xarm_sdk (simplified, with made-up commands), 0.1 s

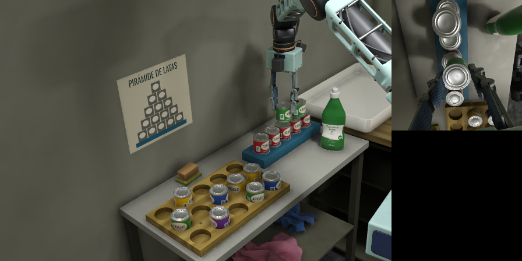R 544 -308 155, 0 1 -100, -100 -7 0, 49. Camera -126 871 795, 59 -66 -47, -78 -62 -9
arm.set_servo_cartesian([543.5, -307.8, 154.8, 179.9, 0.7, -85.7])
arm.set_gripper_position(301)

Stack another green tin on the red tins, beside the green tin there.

arm.set_servo_cartesian([549.8, -337.4, 154.4, 180.3, 0.1, -88.4])
arm.set_gripper_position(241)
